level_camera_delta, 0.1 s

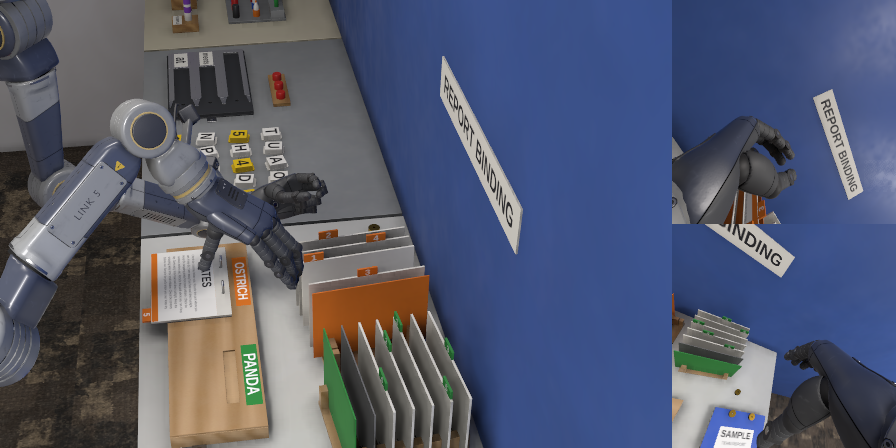R -116 817 1052, 0 100 0, 99 0 -12, 96, tips 15 -12 123, 21 106 124, 4 106 125, -13 107 122, -28 104 102. L -50 1020 1527, 56 -39 -73, -76 9 -64, 11, tips 15 -34 124, 24 -60 125, 6 -60 125, -10 -40 66, -21 -39 59. Base. Camera 2135, 0 58 81, 100 0 0

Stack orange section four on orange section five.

R500500501 L517499497527505490501t500500500m500500500r500500499l500500499 B500500500
